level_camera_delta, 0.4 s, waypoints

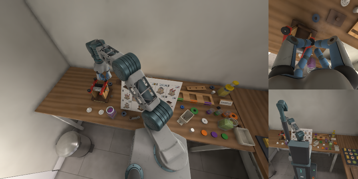R -232 580 523, 0 100 0, 88 0 -48, 21, tips 0 -22 155, 18 0 154, 0 18 154, -18 0 154. Base. Head 10 55. Camera 767, 0 82 57, 100 0 0

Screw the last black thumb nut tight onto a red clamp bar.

R646432523499456504509t500498502i506500504m500507504r492500504 B500500500
